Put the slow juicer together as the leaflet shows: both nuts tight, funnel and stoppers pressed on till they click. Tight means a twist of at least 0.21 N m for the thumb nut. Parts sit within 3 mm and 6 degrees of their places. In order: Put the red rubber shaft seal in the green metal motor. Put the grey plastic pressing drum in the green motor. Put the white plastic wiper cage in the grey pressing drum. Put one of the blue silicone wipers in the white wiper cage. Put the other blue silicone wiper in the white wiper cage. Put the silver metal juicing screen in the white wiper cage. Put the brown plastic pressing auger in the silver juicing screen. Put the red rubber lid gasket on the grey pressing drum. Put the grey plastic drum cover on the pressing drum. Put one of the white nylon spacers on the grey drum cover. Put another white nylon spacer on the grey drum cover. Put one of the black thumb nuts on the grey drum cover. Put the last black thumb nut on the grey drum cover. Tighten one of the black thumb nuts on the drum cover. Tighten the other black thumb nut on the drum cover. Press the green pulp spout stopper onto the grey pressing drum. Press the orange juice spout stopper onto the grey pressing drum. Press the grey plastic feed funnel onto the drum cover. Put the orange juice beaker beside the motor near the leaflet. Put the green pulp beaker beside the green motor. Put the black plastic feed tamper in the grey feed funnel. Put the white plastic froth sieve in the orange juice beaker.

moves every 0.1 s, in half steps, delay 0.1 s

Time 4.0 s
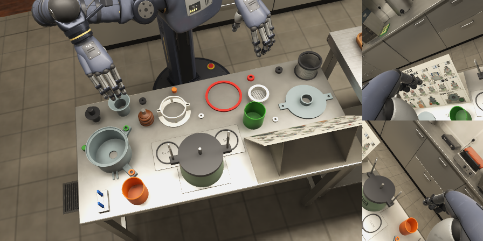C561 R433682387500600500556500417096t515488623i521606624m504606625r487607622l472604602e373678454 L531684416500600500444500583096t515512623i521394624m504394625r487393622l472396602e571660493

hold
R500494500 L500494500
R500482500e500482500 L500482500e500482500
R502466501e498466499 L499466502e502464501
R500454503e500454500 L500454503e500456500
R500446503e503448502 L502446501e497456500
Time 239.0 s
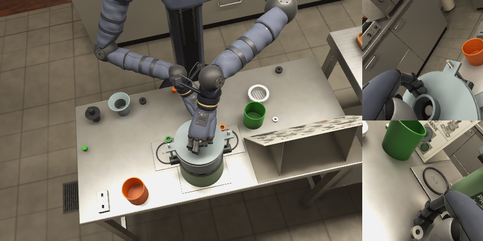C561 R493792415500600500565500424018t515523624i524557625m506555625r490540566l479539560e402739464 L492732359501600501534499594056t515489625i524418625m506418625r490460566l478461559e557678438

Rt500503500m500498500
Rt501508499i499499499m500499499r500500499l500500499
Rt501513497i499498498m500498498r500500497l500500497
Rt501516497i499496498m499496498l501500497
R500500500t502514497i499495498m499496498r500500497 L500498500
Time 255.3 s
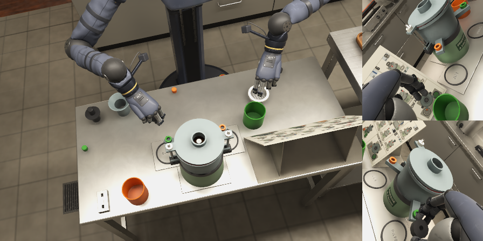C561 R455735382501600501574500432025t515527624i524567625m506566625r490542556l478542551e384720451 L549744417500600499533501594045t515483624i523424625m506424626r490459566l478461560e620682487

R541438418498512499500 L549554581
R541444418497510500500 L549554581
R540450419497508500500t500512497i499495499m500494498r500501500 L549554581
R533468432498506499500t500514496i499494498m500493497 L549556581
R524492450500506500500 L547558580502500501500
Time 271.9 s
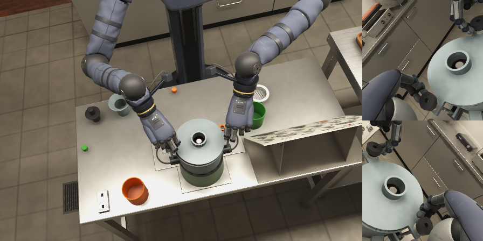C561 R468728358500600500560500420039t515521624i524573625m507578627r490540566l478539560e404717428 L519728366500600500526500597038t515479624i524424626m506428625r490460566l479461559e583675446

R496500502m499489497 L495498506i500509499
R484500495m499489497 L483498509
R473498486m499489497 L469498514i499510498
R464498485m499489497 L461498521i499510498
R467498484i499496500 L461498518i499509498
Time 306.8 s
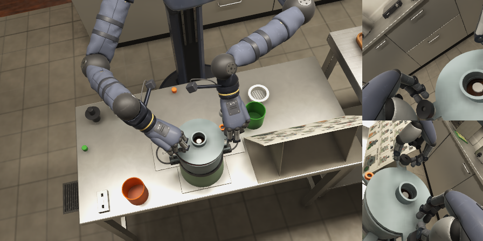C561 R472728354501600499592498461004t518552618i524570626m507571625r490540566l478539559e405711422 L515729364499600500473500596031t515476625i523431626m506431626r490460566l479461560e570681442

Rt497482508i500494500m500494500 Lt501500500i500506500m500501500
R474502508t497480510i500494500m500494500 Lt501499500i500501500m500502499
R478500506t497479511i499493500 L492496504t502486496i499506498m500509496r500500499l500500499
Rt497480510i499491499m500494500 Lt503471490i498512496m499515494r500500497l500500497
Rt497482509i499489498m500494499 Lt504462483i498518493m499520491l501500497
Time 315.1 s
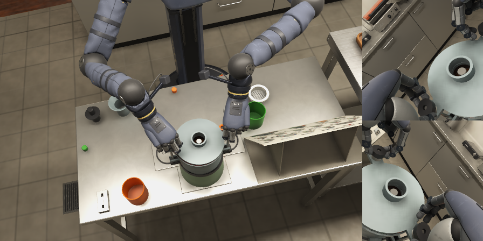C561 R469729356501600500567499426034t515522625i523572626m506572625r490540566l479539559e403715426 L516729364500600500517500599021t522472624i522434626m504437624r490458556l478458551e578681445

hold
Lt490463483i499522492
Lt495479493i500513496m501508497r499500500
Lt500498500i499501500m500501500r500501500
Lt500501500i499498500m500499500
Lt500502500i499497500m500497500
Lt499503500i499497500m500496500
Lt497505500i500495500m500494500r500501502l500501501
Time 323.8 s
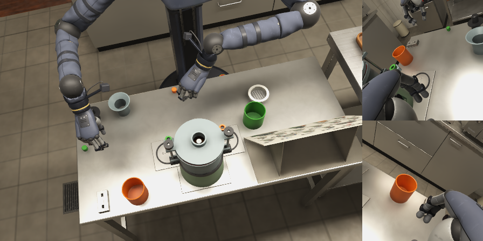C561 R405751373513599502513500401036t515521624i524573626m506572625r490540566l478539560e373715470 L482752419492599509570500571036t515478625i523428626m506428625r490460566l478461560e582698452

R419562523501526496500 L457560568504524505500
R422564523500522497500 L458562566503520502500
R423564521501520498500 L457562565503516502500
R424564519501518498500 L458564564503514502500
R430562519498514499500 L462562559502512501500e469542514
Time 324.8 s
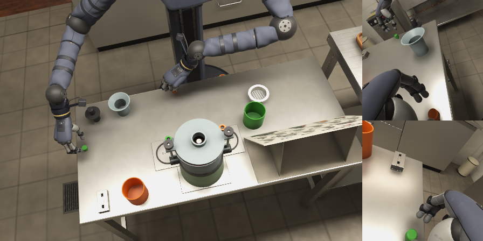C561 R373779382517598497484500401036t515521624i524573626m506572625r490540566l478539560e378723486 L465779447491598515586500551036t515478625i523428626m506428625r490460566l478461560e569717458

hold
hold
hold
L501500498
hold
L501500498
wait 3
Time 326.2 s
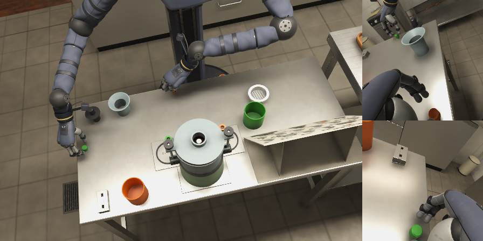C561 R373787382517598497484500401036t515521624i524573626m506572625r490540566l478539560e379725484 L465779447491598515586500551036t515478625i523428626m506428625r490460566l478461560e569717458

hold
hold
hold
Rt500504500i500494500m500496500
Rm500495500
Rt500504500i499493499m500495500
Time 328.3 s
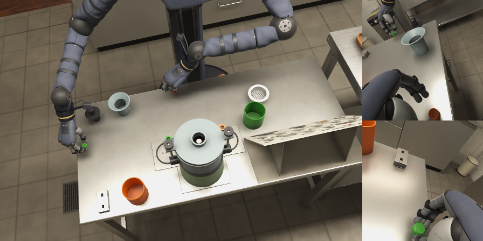C561 R376782381517599497483500401013t514530624i525559626m506559625r490540561l479540555e379725486 L465779447491598515586500551036t515478625i523428626m506428625r490460566l478461560e569717458

R589438490502496501500t504524492i496486495m500490495l500500498
R594442490501494498500t504526490i496485494m500488494r500501498l500500498
R594444490501492498500t504527490i497484494r500501498l500501498
R597446489500492500500m499488494
R599448491500492500500r499501499
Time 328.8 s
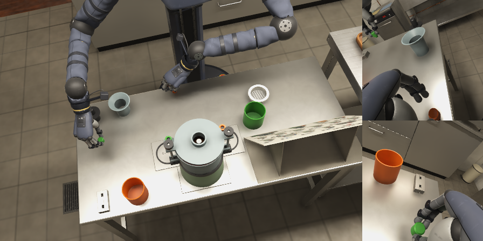C561 R400765379517599498488500401013t514531624i524560626m507559625r490541558l479540552e381726482 L465779447491598515586500551036t515478625i523428626m506428625r490460566l478461560e569717458

R599452491500492500500
R598452488500492500500r499501499l500501499
R600454489501492498500
R601456490501492498500
R601458490500494500500t506527489i496484493r500501500
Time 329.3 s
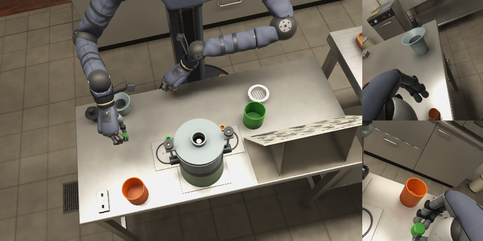C561 R427751375516599499495500400013t514531624i525559626m506559625r490542556l478542551e385728469 L465779447491598515586500551036t515478625i523428626m506428625r490460566l478461560e569717458

R603460489500494500500
R604466490
R601474490500496497500
R583490491
R561506494500498500500
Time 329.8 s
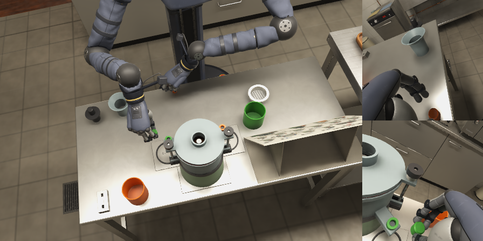C561 R458742372517599500500500400012t515532624i526560626m506558625r490543556l478542551e402732448 L465779447491598515586500551036t515478625i523428626m506428625r490460566l478461560e569717458

R532522497500498500500t505526490i495482493
R510532500
R502522501
R500508500
hold
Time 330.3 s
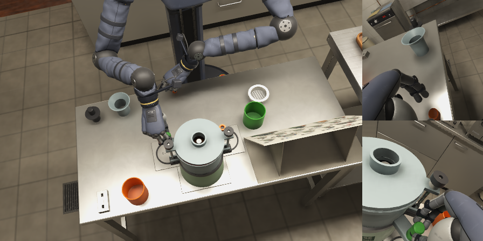C561 R464747371517599500501500400012t515532624i526560626m506558625r490543556l478542551e405734449 L465779447491598515586500551036t515478625i523428626m506428625r490460566l478461560e569717458

hold
hold
R499500502497500500500
R498502503495500504500
R498502503495500504500
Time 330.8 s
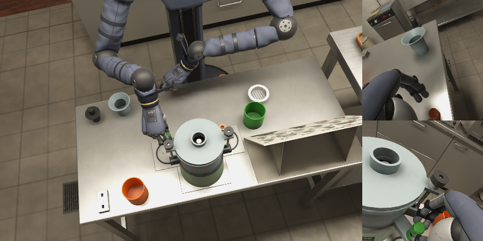C561 R464747371517599499501499400012t515532624i526560626m506558625r490543556l478542551e405734449 L465779447491598515586500551036t515478625i523428626m506428625r490460566l478461560e569717458

R500502503493500502500
R502506501i494481492
R500508500
R500508500
R500508500
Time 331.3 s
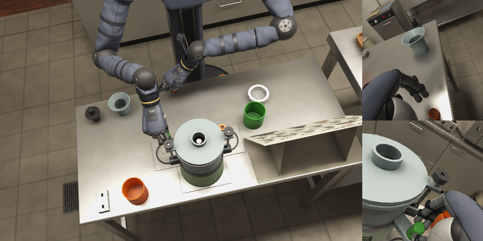C561 R463748372515599496501495400013t516531624i523560626m505558625r490543556l478542551e404735451 L465779447491598515586500551036t515478625i523428626m506428625r490460566l478461560e569717458

R500508500t503526490m500490495
R500508500
R500508500
R500508500t501526490
hold
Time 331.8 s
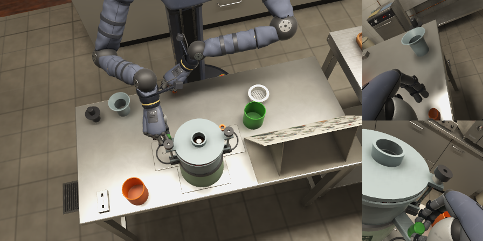C561 R463750371515599495501495400013t517531624i522561626m505557624r490543556l478542551e404735452 L465779447491598515586500551036t515478625i523428626m506428625r490460566l478461560e569717458

hold
hold
R499512502
R499516502t500526490i498481492m501491496
R499522502
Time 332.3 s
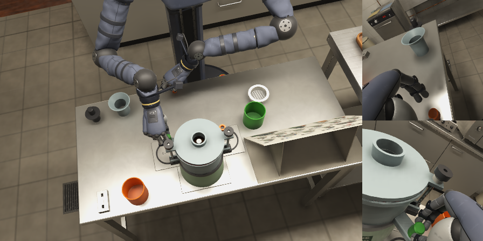C561 R463751371515599495501494400013t517531624i522561626m505557624r490543556l478542551e404735453 L465779447491598515586500551036t515478625i523428626m506428625r490460566l478461560e569717458

R502528501
R502532501t499526490 L500500497
R502536501t501527489i499484494m499489494
R502538501
R500540503
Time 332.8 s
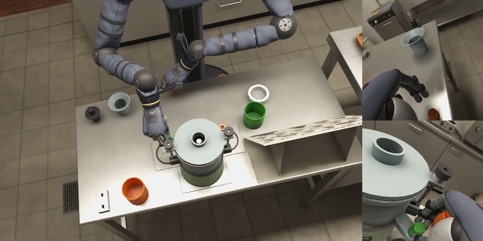C561 R463751371516599493501493400013t517531624i524560626m506558624r490543556l478542551e404736453 L465779447491599515586500551036t515478625i523428626m506428625r490460566l478461560e569717458

hold
R500538500
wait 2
R500528500
R500518500
R500510500
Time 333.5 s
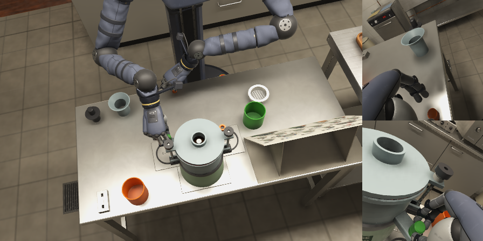C561 R463752372516599494501493400012t517532623i525560626m506558624r490543556l478542551e404736454 L465779447491599515586500551036t515478625i523428626m506428625r490460566l478461560e569717458

R500502500
R500498500
R500494500
hold
hold
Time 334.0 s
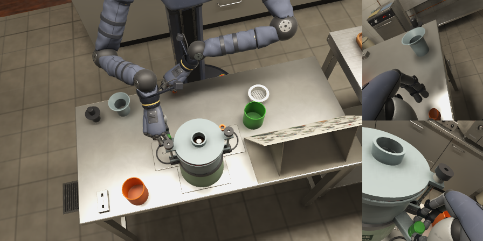C561 R463751372515599496501495400013t517532623i525561626m506558625r490543556l478542551e404736452 L465779447491598515586500551036t515478625i523428626m506428625r490460566l478461560e569717458

Rt501520493i497488496m500491496 L500522503
Rt500507498i499496499m500497499 L499542502
Rt500499500i500501500m500501500 L499548502
Rt500498500i500502500m500502500 L500542500497500500500
R502496501t500497500i500503500m500504500 L502526501
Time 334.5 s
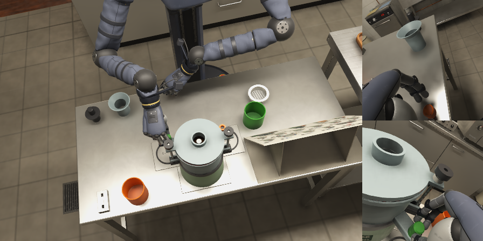C561 R463751372515599495501495400016t517530624i526562626m506559625r490543556l478542551e404735452 L465787447491598515586500551036t515478625i523428626m506428625r490460566l478461560e568720460

R502498501t500497500i500504500m500505500
Rt499495500i499506499m500507500r500498503l500499504
Rt499498500i499504499r500498506l500499503
Rr500499505l501498506
Ri499500500r500500503l500500503 L500500500
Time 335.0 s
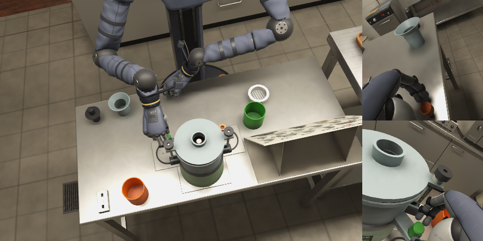C561 R463750372515599495501495400027t516525624i525568625m506567625r490541560l478541554e404735452 L465789447491599514586500551036t515478625i523428626m506428625r490460566l478461560e568722461

Rr500500502l500500503 Lt500494500i500506500m500505500
Rr500500502l500500502
Rr500500502 Li500507500m500505500
Rr500500502 Lt499495500i500507500m500505500
Rr500500502l501500501 Lt499496500i500507500m500505500
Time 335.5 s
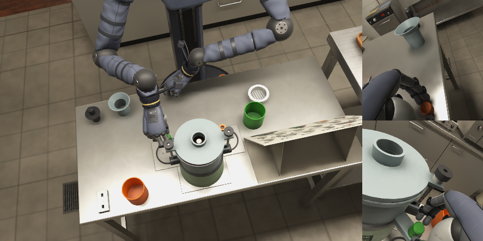C561 R463750372515599495501495400027t516526624i524568625m506567625r490541564l478540558e404735452 L465789447491599514586500551023t515472625i524435626m506434625r490460566l478461560e568722461

Lt500496500i500507499m500505500
Rr500499501 Lt500500499i500502499m500505500
Rr500499501l500499501 Lm500505500
Lm500505500
Lt501488497i499506498m500503498r500500499l501500499
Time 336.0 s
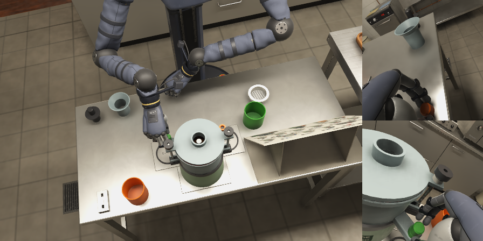C561 R463750372515599495501495400027t516526624i524568625m506567625r490540566l479539559e404735452 L465789447491599514586500551018t515472624i524439625m506440626r490460566l478461560e568722461

Lt502479494i499510497m499506496r500500497l501500497
Lt502480495i499509498
R500490500 L500488500t502480494i498510497m499508496r500500497
R499470502 L500468500500496500500r500500497l501500498
R491460508500498500500 L510442497500490500500i497512496l501499498e521484493
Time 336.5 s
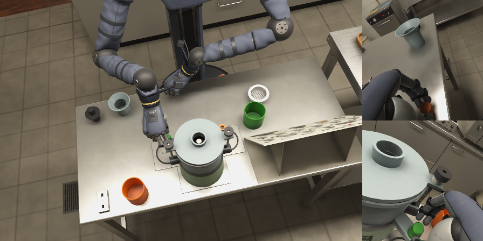C561 R463749372515599496501495400027t516526624i524568625m506567625r490540566l478539560e404735452 L465787447491599514586500551014t515468624i524439626m506440625r490460563l479461557e568721461

R477466523500496503500 L525420494500484500500r500500497l500499498e533478493
R460482542500492503500t499500501 L538410487500476500500t502480493m500509496r500500497l500500498e544476499
R441498560500490503500 L550412475500470500500t503477492i498514495m500510495l500500498
R426512572502486504500 L554424466501466498500t503475491i498515494m500511495r500499497l500499498
R424522575504480505500 L552438459501464498500t503474490i497516494m500512495l500499498
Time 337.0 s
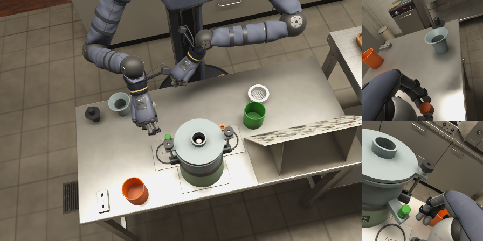C561 R453744382513599496508495400027t515526625i524568625m506567625r490540566l478539560e394732458 L474765442488599512573501568014t514468624i524440626m506440625r490460559l479460553e577716461

R425526574502476507500 L547450456500464500500i497515494m500512494
R426530572501474508500 L544460453500462500500t504474490r499499499l500499499
R428532573501474508500 L540466455500462500500
R428534573501474508500 L537470455500464500500e508490499
R428538573501474508500 L537472455501464498500r500498499
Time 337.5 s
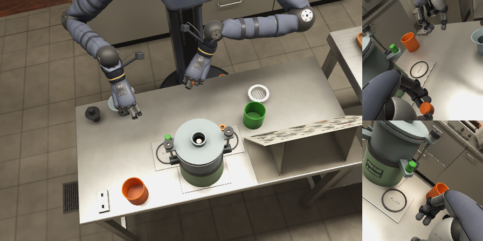C561 R432751403507600500531498405027t515526625i524568625m506567625r490540566l478539560e374719486 L486753430484598507545501590013t514468624i524440625m507440625r490458556l478458551e584714463

R428540573501476508500e488448607 L537474453501462498500
R428542570499482507500e517474609 L534476450498464499500
R429544569499486504500e542498609 L532476449498464499500
R442544559499488504500e549512586 L535478446500462500500
R461538541499492504500e545518556 L535480441500462500500
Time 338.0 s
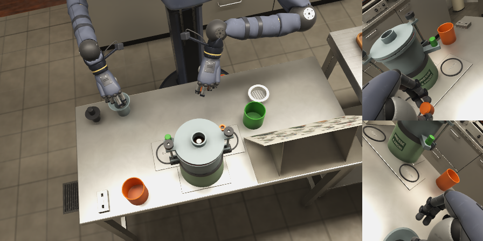C561 R413762422501600500548499412027t515526625i524568625m506567625r490540566l478539560e375709516 L496746416483599502511500599013t514468624i524440625m507440625r490457556l478458551e585711462

R480526522500496503500e531516529 L537480433498464499500
R492512507e513508510 L542480424498464499500
R497504500 L543482415500466500500
L543486409500468500500
L539496414498472499500e482482478
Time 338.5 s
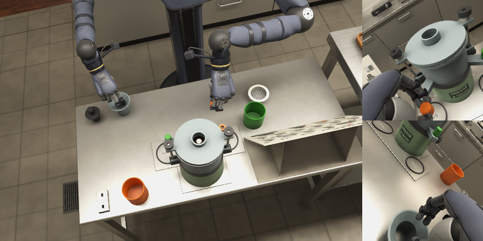C561 R409767427500600500550500414027t515526625i524568625m506567625r490540566l478539560e382712524 L507741395483599496477500597013t514468624i524440625m507440625r490457556l478458551e581708457

L532508429498480499500
L521522453500488500500
L509530479
L502526494498498499500
L500514500t505474489i497516493
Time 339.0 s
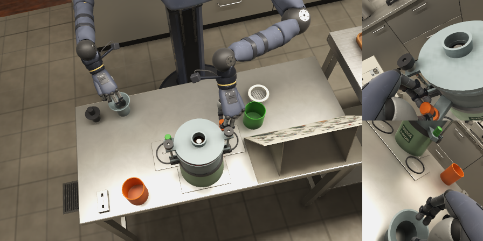C561 R409767427499600500550500414027t515526625i524568625m506567625r490540566l478539560e382712524 L513745381484599494464500593013t514468624i524440625m507440625r490457556l478458551e577707454

hold
hold
hold
Rt500492500i500508500m501509500 L502500501498500499500
Rt500484500i500516500m501517500 L502502501499500494500
Rt500476500i500523500m500524500 L499502502499500492500
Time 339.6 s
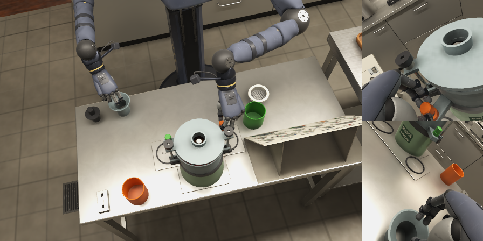C561 R409767427499600500550500414029t515525625i524569625m506569625r490540566l478539560e382712524 L513746381485599493464501593013t515469624i525441625m507440625r490457556l478458551e577708455

Rt500473499i500526500m500526500 L497502500499500492500
Rt500476498i500523499m500523500 L499504502499500494500
L500506500
L500508500t506474490
L500510500
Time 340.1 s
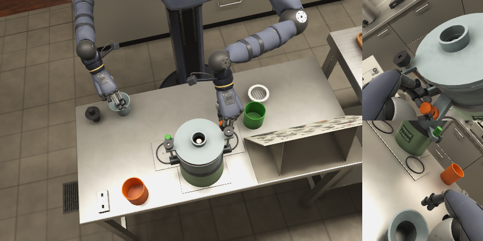C561 R409767427499600500550500414096t515489623i524604625m507604625r490540566l478539560e382712524 L513748381491599492464504593013t515469624i525441625m507440625r490457556l478458551e575708454

L500510500
L500508500
L500508500
L500512500
L500496500
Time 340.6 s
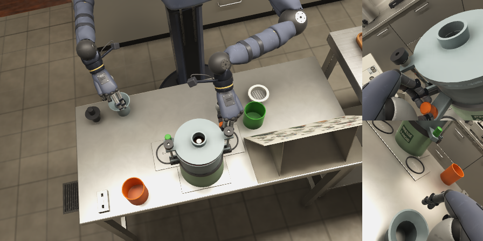C561 R409767427499600500550500414096t515488623i524605624m507606625r490540566l478539560e382712524 L513750381491599492464504593013t516469624i525441625m507440625r490457556l478458551e575709454

hold
hold
L500498500
hold
hold
L500500500
